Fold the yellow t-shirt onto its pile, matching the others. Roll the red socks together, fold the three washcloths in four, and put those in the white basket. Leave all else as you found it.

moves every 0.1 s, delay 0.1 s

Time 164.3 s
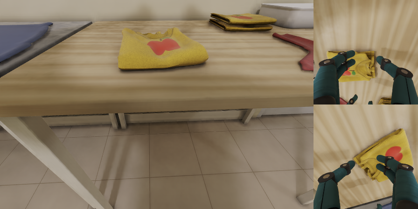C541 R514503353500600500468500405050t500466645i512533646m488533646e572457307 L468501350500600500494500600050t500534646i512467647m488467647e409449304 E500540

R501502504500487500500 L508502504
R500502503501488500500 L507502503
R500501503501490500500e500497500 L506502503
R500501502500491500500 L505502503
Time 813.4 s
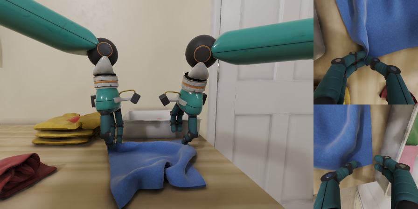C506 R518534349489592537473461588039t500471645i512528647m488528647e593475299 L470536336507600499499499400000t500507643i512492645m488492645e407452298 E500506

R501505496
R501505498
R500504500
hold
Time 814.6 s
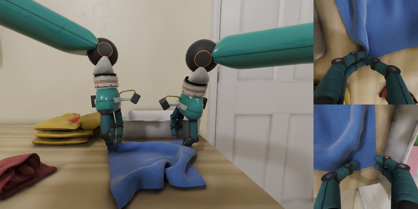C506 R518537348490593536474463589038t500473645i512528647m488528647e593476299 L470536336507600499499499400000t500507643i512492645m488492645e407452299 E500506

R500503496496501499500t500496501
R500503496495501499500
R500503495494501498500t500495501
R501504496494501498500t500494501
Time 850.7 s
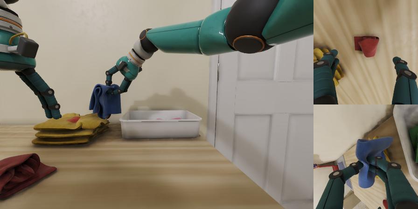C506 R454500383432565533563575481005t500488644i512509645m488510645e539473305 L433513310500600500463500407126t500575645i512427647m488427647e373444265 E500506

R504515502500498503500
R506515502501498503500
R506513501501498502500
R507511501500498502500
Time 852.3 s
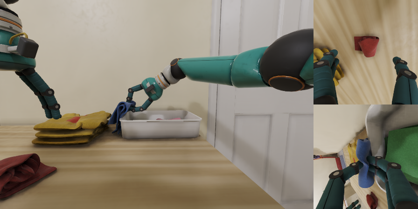C506 R474516384422557523557582489005t500488644i512509645m488510645e555488305 L432513310500600500463500407126t500575645i512427647m488427647e373444265 E500506

R510503501500498501500
R508502501
R505501500
R503501500500499501500
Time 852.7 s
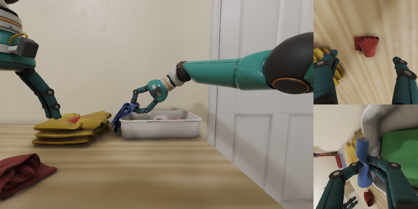C506 R478517384420557521556582490005t500488644i512509645m488509645e557489305 L432513310500600500463500407126t500575645i512427647m488427647e373444265 E500506

hold
R500501500500500500500
hold
hold
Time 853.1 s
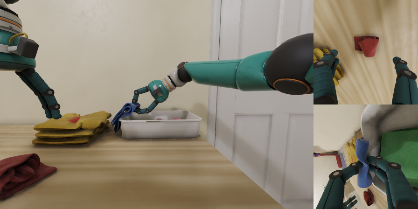C506 R478518384420556521556582491005t500488644i512509645m488509645e557490305 L433513310500600500463500407126t500575645i512427647m488427647e374444265 E500506

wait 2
R502500500
R505500500
R508500501500499500500
R511501501500498500500
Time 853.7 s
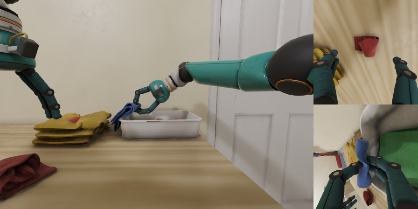C506 R480518384420556521556582491005t500488644i512509645m488509645e558490305 L433513310500600500463500407126t500575645i512427647m488427647e374444265 E500506

R513502501
R514503502500498500500
R513502502
R512502501501498500500
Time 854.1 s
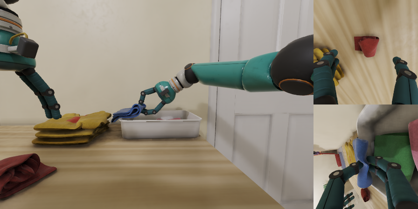C506 R485519385420556518556582492005t500488644i512509645m488509645e560490305 L433513310500600500463500407126t500575645i512427647m488427647e373444265 E500506

R513504501501498499500
R513505501500498499500
R512505501500498499500
R511506501500498499500
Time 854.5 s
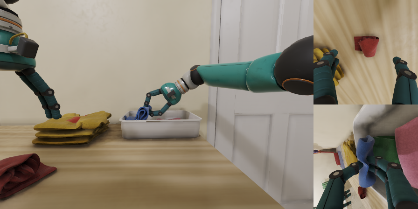C506 R491520385420557517557582494005t500488644i512509645m488509645e562490305 L433513310500600500463500407126t500575645i512427647m488427647e373444265 E500506

R511507501500499499500
R510507501500499498500
R509508501499499498500
R506508501500499499500
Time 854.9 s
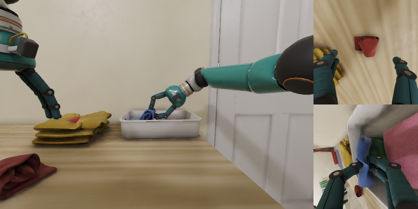C506 R496524386421559515559580495005t500488644i512509645m488509645e562490305 L433513310500600500463500407126t500575645i512427647m488427647e373444265 E500506

R504507500500499499500
R503504500
R501501500
hold
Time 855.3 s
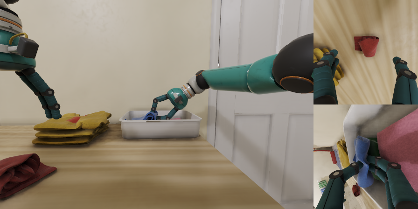C506 R497526386421560514560580496005t500488644i512510645m488509645e561489305 L433513310500600500463500407126t500575645i512427647m488427647e373444265 E500506

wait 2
R502500500
R504500500
R505501500
R505501500
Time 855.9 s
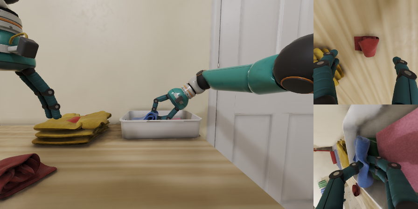C506 R498526386421560514560580496005t500488644i512510645m488509645e561489305 L433513310500600500463500407126t500575645i512427647m488427647e374444265 E500506

Rt500510495i500495498m500494497
R502499500t500501499i500502501m500502500
R501498500t500492501i500510502m500510501
R502497500t500493501i500508502m500508501
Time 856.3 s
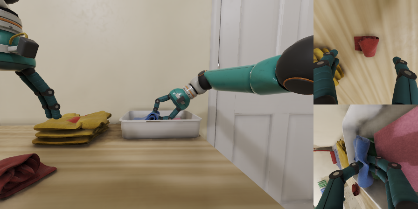C506 R499526386421560514560580496006t500487645i512511645m488511645e562490305 L433513310500600500463500407126t500575645i512427647m488427647e373444265 E500506

R502497500t500488501i500513501m500512501
R502498500t500494500i500505500m500505500
R503498500t500493500i500506500m500507500
R505498500t500497500m500503500
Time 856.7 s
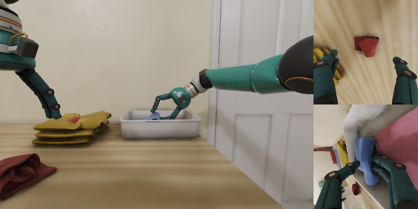C506 R500525386421560514560580496028t500477646i512522647m488522647e563489305 L433513310500600500463500407126t500575645i512427647m488427647e373444265 E500506

R507498500t500497500i500503500m500504500
R507498500i500502500m500502500
R505498500
hold
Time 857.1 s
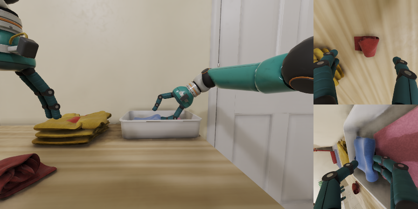C506 R503524386421560514560580496035t500473645i512525647m488526647e565489305 L433513310500600500463500407126t500575645i512427647m488427647e373444265 E500506

hold
hold
R503499499500500499500
R508498498500500498500
R514495497500500497500
